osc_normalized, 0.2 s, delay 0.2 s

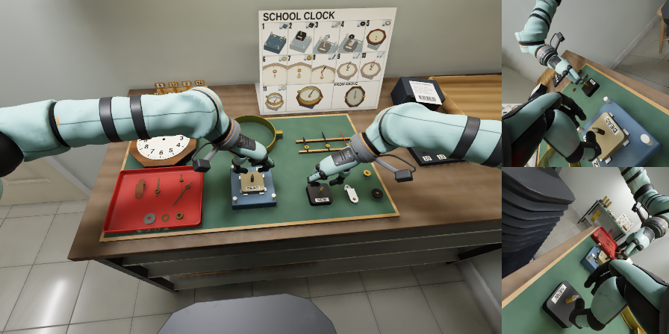R 407 -211 64, 0 1 -100, -1 100 1, 12, tips 14 22 91, 15 57 92, 5 36 62. L 439 -42 90, 0 0 -100, -1 100 0, 12, tips 14 -22 91, 15 -57 91, 6 -36 62. Base. Head -5 46. Camera 148 -8 520, 58 -6 -81, -8 -100 1

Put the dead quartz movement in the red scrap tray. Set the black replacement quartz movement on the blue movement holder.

[0.000, -0.001, -0.073, 0.000, 0.000, 0.000, 0.69, 0.000, 0.000, 0.000, 0.000, 0.000, 0.000, 0.000, 0.000, 0.000, 0.000, -0.006, -0.072, 0.000, 0.000, 0.000, 0.70, 0.000, 0.000, 0.000, 0.000, 0.000, 0.000, 0.000, 0.000, 0.000, 0.000, 0.000, 0.000, 0.000, 0.000]
